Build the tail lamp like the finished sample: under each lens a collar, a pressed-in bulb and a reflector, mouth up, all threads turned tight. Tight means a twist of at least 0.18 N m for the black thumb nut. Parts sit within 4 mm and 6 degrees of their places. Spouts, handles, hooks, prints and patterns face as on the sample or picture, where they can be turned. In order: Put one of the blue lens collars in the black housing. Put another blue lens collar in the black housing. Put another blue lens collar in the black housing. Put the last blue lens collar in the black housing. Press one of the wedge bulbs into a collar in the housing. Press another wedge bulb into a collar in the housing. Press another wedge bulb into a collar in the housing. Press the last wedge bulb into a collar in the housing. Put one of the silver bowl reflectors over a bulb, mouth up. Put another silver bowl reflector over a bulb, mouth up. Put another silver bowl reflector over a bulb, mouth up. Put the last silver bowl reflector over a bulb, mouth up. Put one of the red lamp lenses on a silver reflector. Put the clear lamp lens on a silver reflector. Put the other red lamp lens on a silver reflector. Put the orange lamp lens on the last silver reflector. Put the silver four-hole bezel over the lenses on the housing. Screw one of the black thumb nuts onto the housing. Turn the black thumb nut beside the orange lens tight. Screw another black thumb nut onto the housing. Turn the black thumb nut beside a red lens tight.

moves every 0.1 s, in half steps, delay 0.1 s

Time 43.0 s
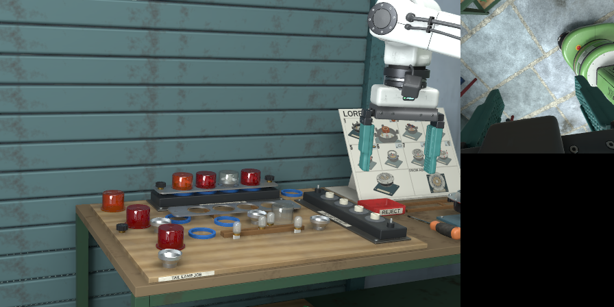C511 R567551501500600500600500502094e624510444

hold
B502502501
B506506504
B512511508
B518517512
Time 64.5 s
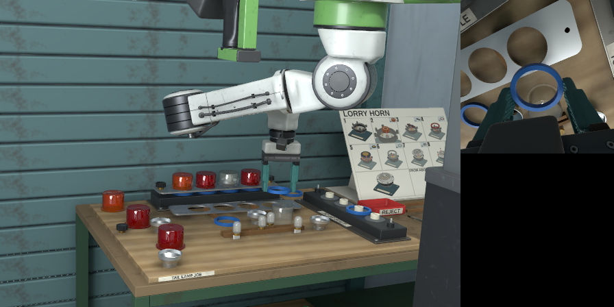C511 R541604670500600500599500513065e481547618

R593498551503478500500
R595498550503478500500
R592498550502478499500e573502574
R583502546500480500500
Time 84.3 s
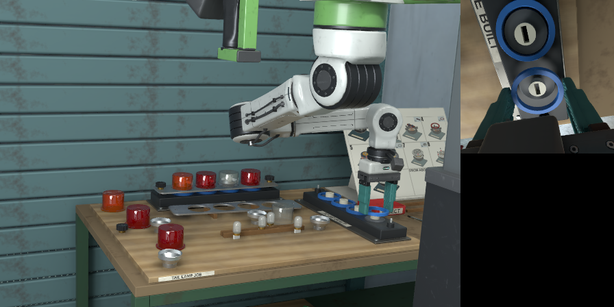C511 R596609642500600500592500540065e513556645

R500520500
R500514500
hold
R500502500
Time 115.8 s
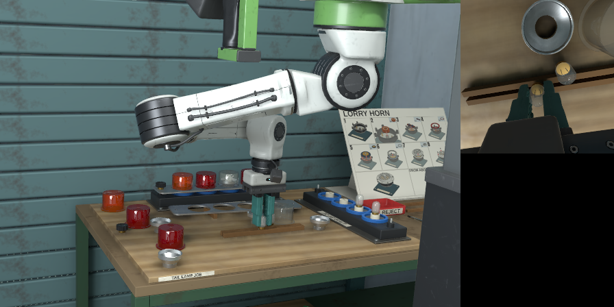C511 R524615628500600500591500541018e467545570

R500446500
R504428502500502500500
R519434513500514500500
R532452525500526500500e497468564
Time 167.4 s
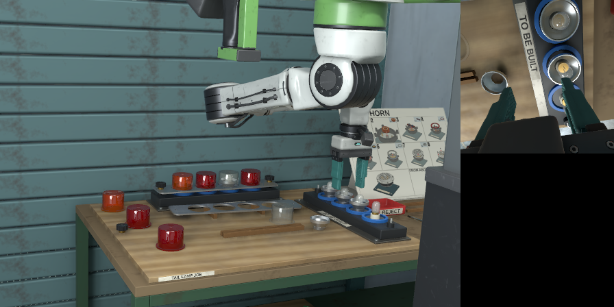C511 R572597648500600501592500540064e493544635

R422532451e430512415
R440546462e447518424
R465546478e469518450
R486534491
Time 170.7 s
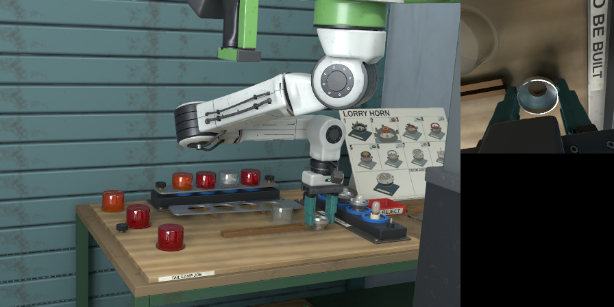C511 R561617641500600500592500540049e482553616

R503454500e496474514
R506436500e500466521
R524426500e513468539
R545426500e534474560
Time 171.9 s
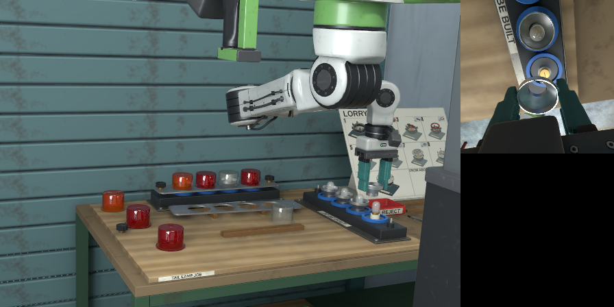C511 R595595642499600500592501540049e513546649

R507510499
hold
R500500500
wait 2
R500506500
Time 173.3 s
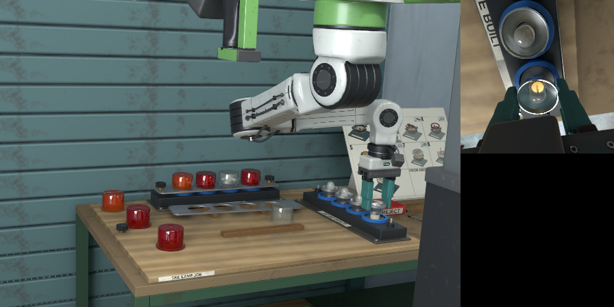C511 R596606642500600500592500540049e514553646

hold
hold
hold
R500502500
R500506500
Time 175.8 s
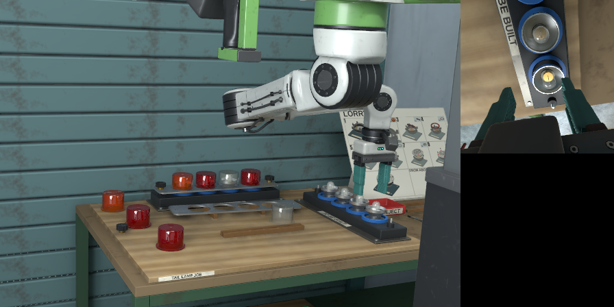C511 R586595641500600500592500540061e504546643

R391498492e395486411
R391502492e400482402
R393502493e406478393
R393502493
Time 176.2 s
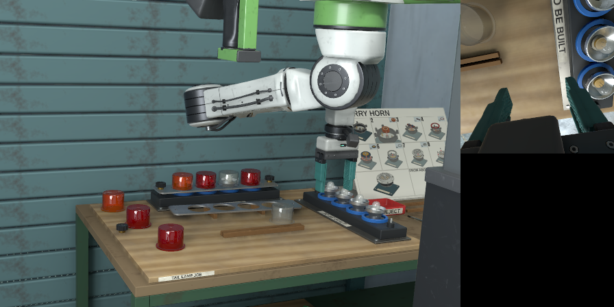C511 R562595640500600500592500540071e482543622

R393502493
R391502494
R391502494
R393502493e462472384
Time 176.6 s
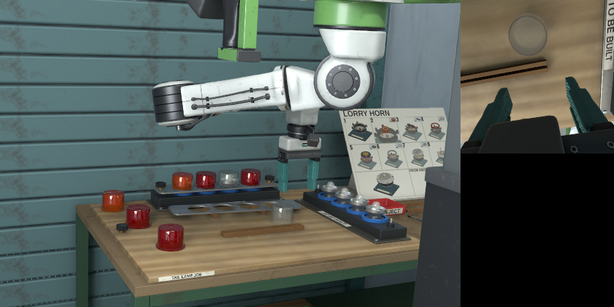C511 R539596639500600500592500540071e469539595

R391502492
R391500494
R393502493
R393502493
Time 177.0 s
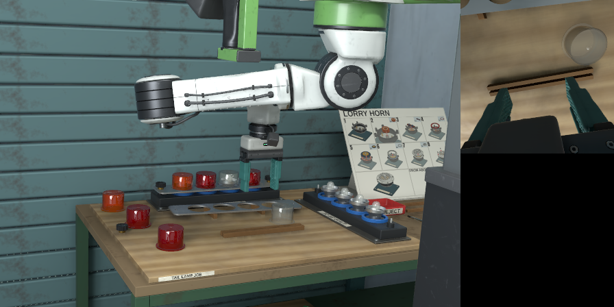C511 R513596637500600500592500540071e464535572

R391502494e502500424
R391502494
R393502493e508508445
R393502493e507506457
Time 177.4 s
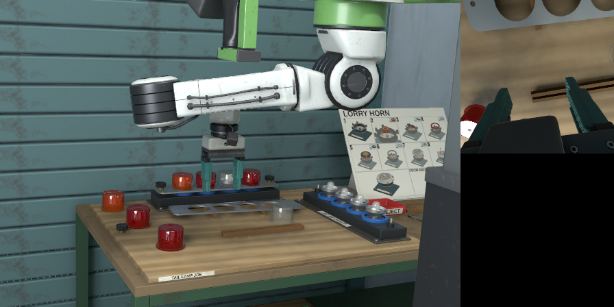C511 R492597636500600500592500540071e465535558

R393502493
R393502493
R393502493
R393504493e501492492
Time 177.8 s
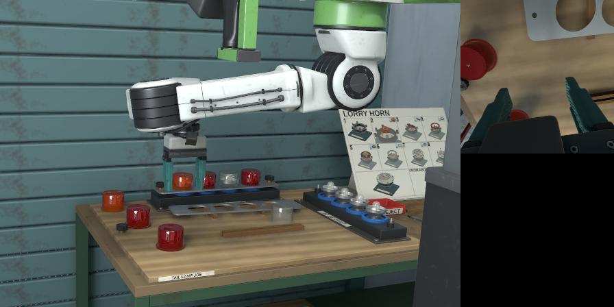C511 R469597634501600500592500540071e466535552

R396510493e498492501
R410526494
R431540497
R460540500
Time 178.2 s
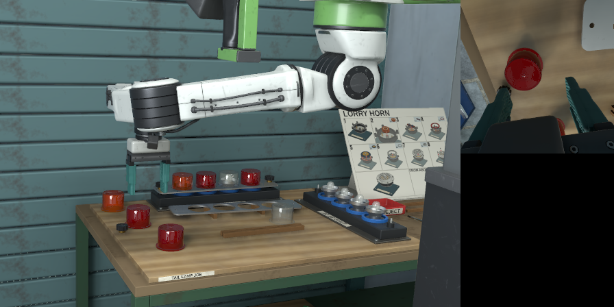C511 R450602633501600500592499540071e466536553

R484532500
R497516500
R500506500
hold
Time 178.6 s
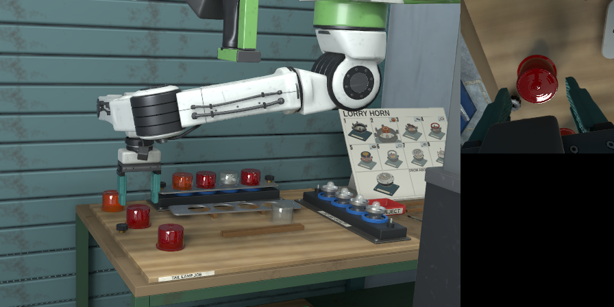C511 R447607633500600500592500540071e467539553

hold
R500506500
R500514500
R500526500
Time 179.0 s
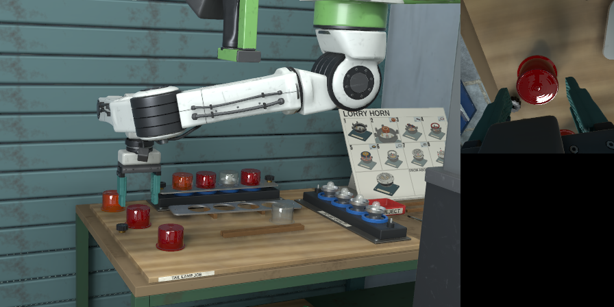C511 R447609633500600500592500540071e467540554

R499534498
R500530500
R500520500
R500510500
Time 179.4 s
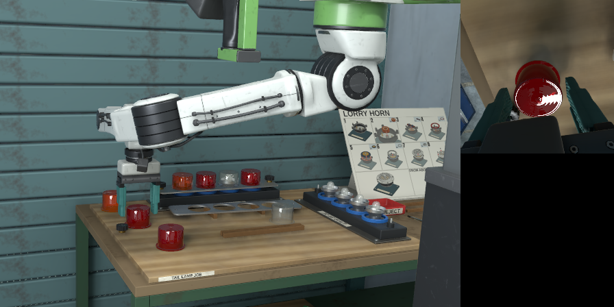C511 R447615633500600500592500540071e467543554

hold
hold
R502498499500500500481
hold
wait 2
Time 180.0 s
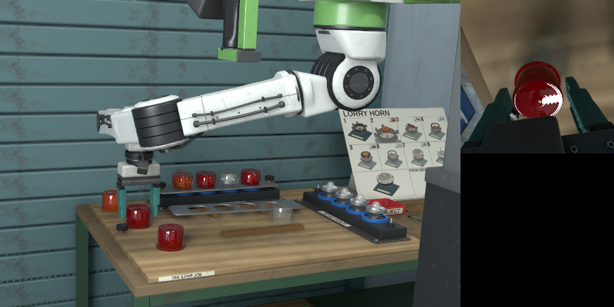C511 R447615633500600500592500540069e468544554

hold
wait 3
R500500500500500500494
Re498492501
hold
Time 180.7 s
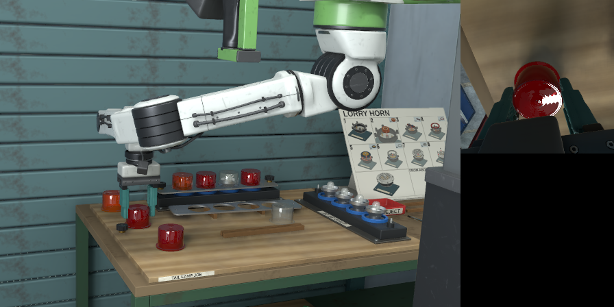C511 R447615633500600500592500540057e467543554

hold
hold
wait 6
R501488502
R503472500
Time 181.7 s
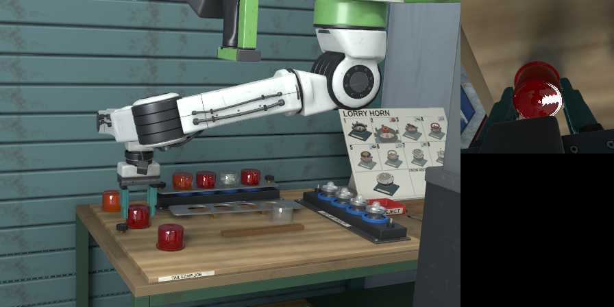C511 R448613633500600500592500540057e467542554

R506444500
R513422499
R534414502
R558420502
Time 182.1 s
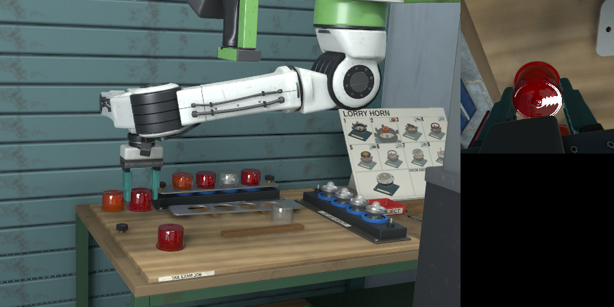C511 R451600633500600500592500540057e466536552

R583444507
R600472505
R609490506
R610496507
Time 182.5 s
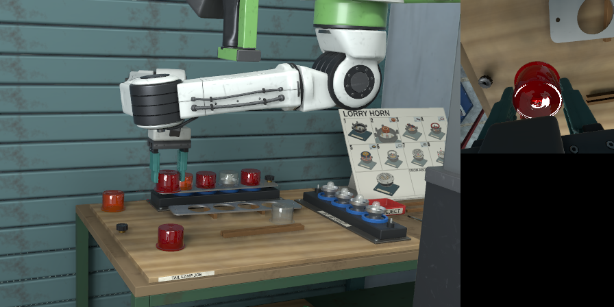C511 R471592634499600500592500540057e466534552

R610498507e497508527
R610500507e496510535
R610500507e496510544
R610498507e497512554
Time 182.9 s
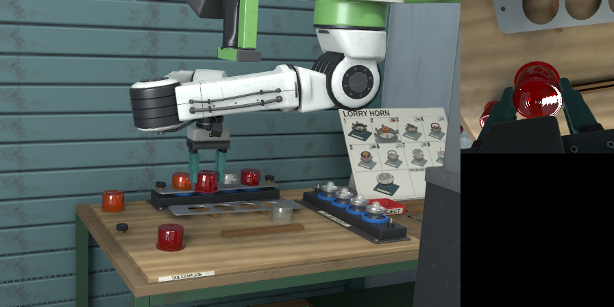C511 R494592636499600500592500540057e465536559

R610498507e496512562
R610498507e498516571
R610498507e502512584
R609498506
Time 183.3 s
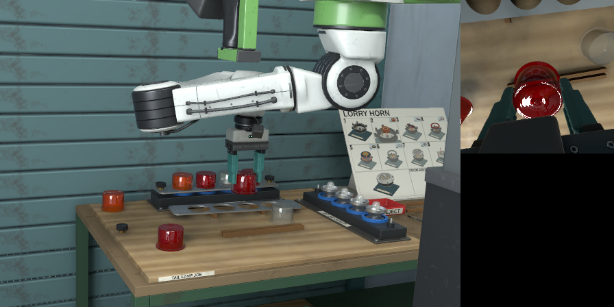C511 R518591637500600500592500540057e465538574

R609498506
R610498507
R610498507e532508621
R610498507e542496626
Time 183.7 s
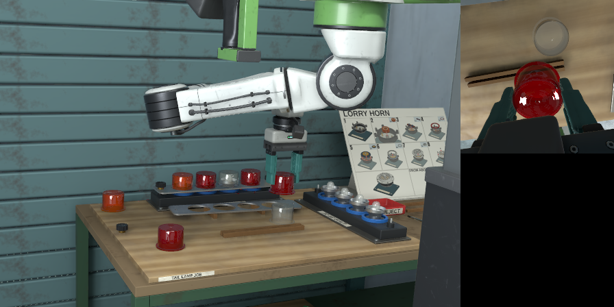C511 R542591639500600500592500540057e470542599

R610498507e557500628
R610498507e567504625
R609498506e576482622
R609496506e587476618
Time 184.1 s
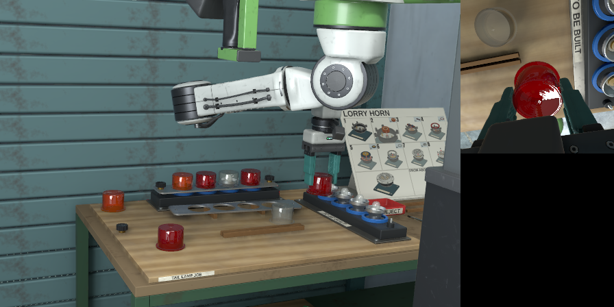C511 R565591640499600500592500540057e484540626

R610498507e595494605
R607500507e603508590
R597502505e596508573
R583506504
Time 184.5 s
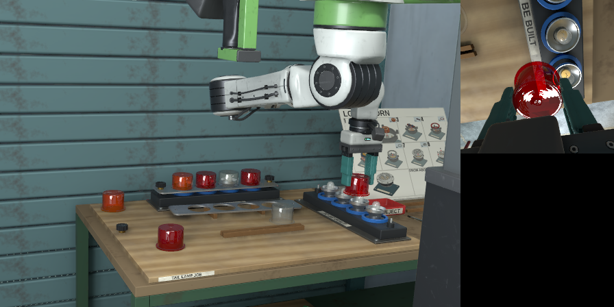C511 R588591641499600500592501540057e506540646

R556514504
R531518502
hold
hold
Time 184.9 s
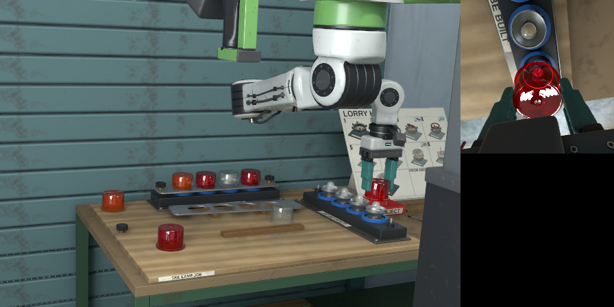C511 R596594642500600500592500540057e514542651

R500500500
hold
hold
R499506498
R500516500
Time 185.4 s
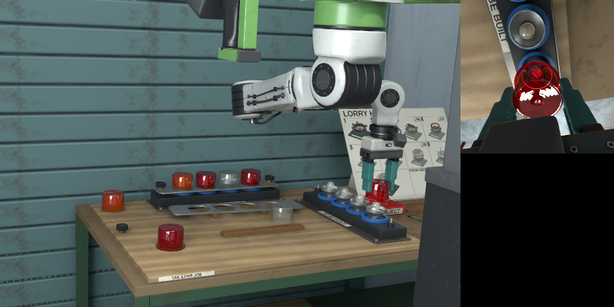C511 R596595641500600500592500540057e514542650

R500524500
R500528500
R500522500
R500514500
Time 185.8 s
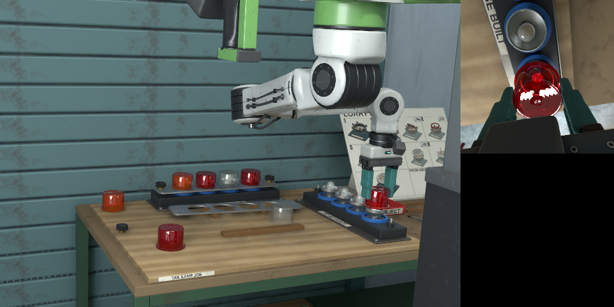C511 R596600642500600500592500540057e514546649

R500506500
hold
hold
R499504498
R499510498
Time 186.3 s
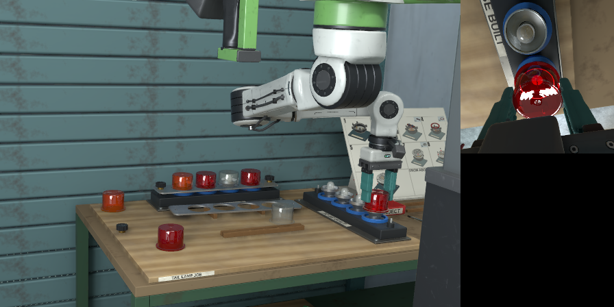C511 R596601642500600500592500540057e514546649

R500516500
R500518500
R502516499
R502514499500500500511
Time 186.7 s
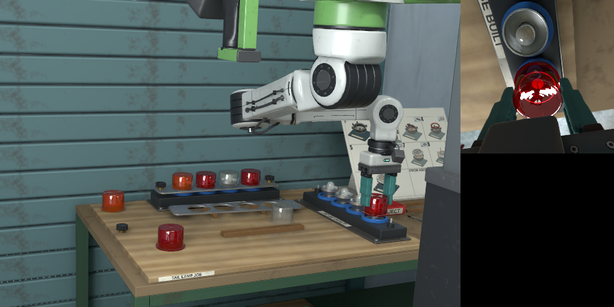C511 R596604642500600500592500540057e514548648

Re500500500
hold
hold
hold
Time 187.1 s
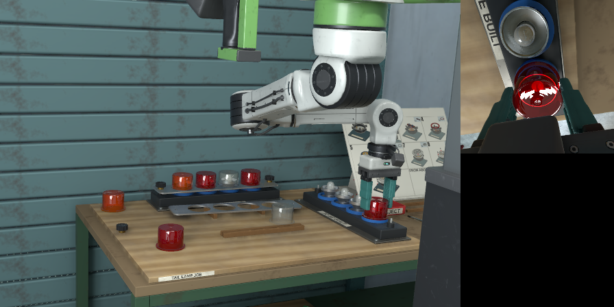C511 R596606641500600500592500540066e514548648

hold
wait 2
R500486500
R497470500
R487450503
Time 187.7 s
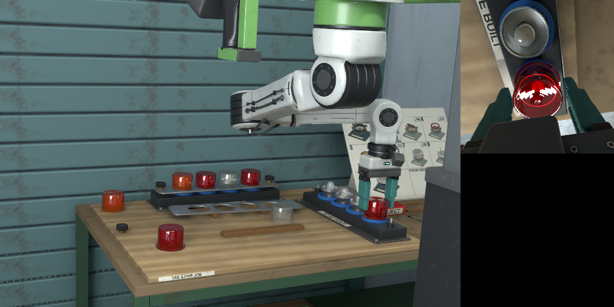C511 R596603642500600500592500540068e514547649

R470440505500500500503e469460495
R436456511e433466469
R405482517e403480439
R392498520e396484421
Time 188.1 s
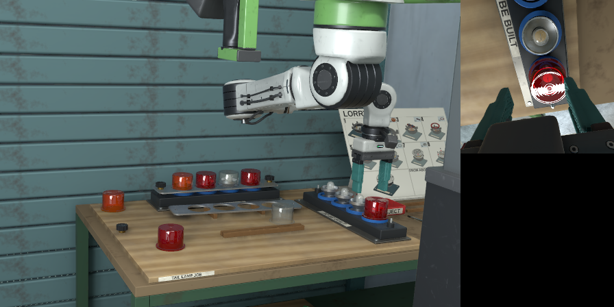C511 R586594644500600500592500540068e500541642

R391504519e402482413
R391506519
R390506520
R391510521
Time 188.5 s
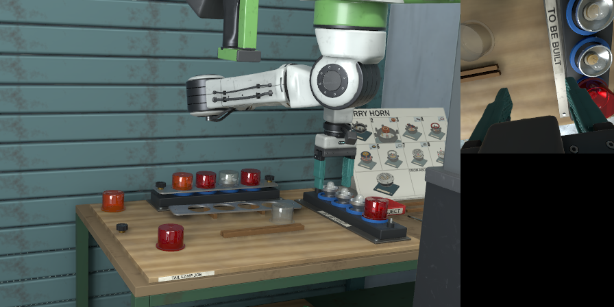C511 R562595648500600500592500540071e481538622

R395516520
R411534517e464504425
R433550511e478512445
R463548506e491518468
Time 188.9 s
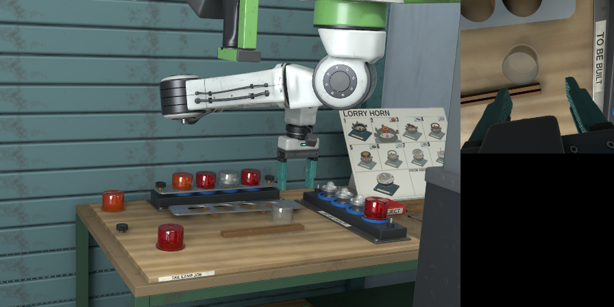C511 R542601652500600500592500540071e472539606

R486534502e497512487
R497518500e500508497
hold
R500500500
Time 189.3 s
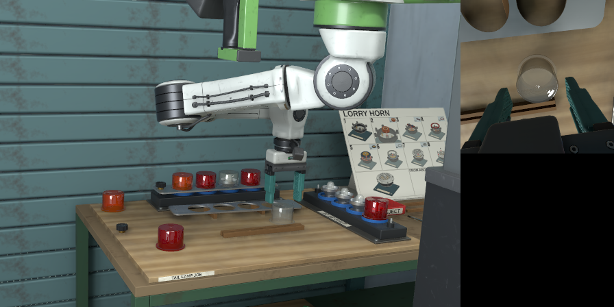C511 R538607652500600500592500540071e472541604

hold
hold
R500506500
R500516500
R500528500
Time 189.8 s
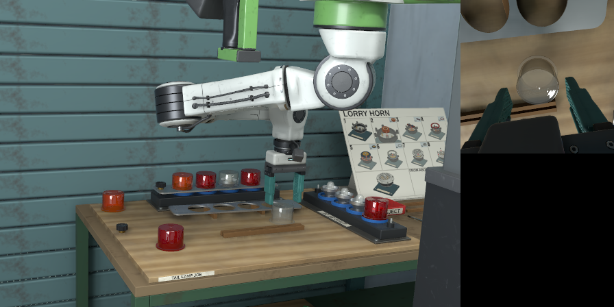C511 R538609652500600500592500540071e472542604

R500534500
R502530499
R502520499
R500508500
